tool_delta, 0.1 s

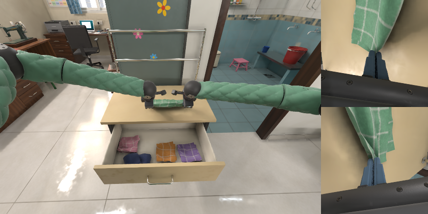R 155 519 664, -2 84 54, -2 -54 84, 2. L -66 520 657, -2 85 53, 3 53 -85, 2. Base. Head 0 39. Camera 1360, 0 64 77, 100 0 0

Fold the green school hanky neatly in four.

R500483501498500500498 L500517500502499500498 B500500500
